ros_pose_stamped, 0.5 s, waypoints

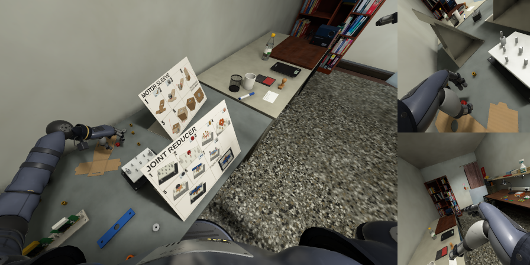R 470 -467 584, 91 -5 -40, 8 -95 31, 96, tips 15 -12 123, 21 106 124, 4 106 125, -13 107 122, -28 104 102. L 542 379 68, 1 -2 -100, -71 70 -2, 42, tips 15 -18 124, 24 -75 125, 6 -75 125, -10 -40 66, -21 -39 60. Base. Camera 125 -4 655, 62 -4 -79, -6 -100 0
right_pose: {position: {x: 0.4698, y: -0.4671, z: 0.5845}, orientation: {x: 0.829, y: 0.121, z: 0.536, w: 0.108}}
right_gripper: {position: 0.0960}
right_thumb: {thumb_x: 0.0149, thumb_y: -0.0120, thumb_z: 0.1231}
right_index: {index_x: 0.0211, index_y: 0.1057, index_z: 0.1242}
right_middle: {middle_x: 0.0039, middle_y: 0.1063, middle_z: 0.1253}
right_ring: {ring_x: -0.0125, ring_y: 0.1067, ring_z: 0.1216}
right_little: {little_x: -0.0282, little_y: 0.1044, little_z: 0.1022}
left_pose: {position: {x: 0.5416, y: 0.3788, z: 0.0679}, orientation: {x: -0.387, y: 0.922, z: -0.010, w: 0.003}}
left_gripper: {position: 0.0419}
left_thumb: {thumb_x: 0.0151, thumb_y: -0.0183, thumb_z: 0.1244}
left_index: {index_x: 0.0235, index_y: -0.0753, index_z: 0.1252}
left_middle: {middle_x: 0.0063, middle_y: -0.0750, middle_z: 0.1253}
left_ring: {ring_x: -0.0097, ring_y: -0.0402, ring_z: 0.0660}
left_little: {little_x: -0.0214, little_y: -0.0390, little_z: 0.0600}
base: {forward: 0.0000, left: 0.0000, turn_left: 0.000}

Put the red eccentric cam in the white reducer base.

right_pose: {position: {x: 0.4700, y: -0.4674, z: 0.5843}, orientation: {x: 0.829, y: 0.121, z: 0.536, w: 0.108}}
left_pose: {position: {x: 0.5486, y: 0.3833, z: 0.0715}, orientation: {x: -0.630, y: 0.776, z: -0.008, w: 0.004}}
left_gripper: {position: 0.0416}
left_thumb: {thumb_x: 0.0153, thumb_y: -0.0181, thumb_z: 0.1244}
left_index: {index_x: 0.0237, index_y: -0.0749, index_z: 0.1254}
left_middle: {middle_x: 0.0063, middle_y: -0.0752, middle_z: 0.1254}
left_ring: {ring_x: -0.0106, ring_y: -0.0402, ring_z: 0.0660}
left_little: {little_x: -0.0211, little_y: -0.0390, little_z: 0.0604}
base: {forward: 0.0000, left: 0.0000, turn_left: -0.001}
